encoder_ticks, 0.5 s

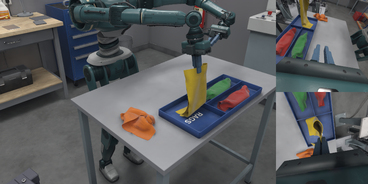R joints 97 2 -100 39 -85 80 -54, 655 -59 225, 20 1 -98, 98 0 20, 3. L joints 93 69 -109 78 -23 75 -101, 471 313 208, 2 -87 -50, -100 -1 -2, 15. Torso joints 467. Base. Camera 1197 -885 665, -65 58 -49, 68 74 -2
3151,2074,915,2488,1085,2957,1438,3,3101,2836,812,2931,1787,2898,900,15,467,0,0,2048

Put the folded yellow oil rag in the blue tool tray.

3118,2070,888,2487,1029,2846,1458,0,3101,2836,812,2931,1787,2898,901,15,467,0,0,2048
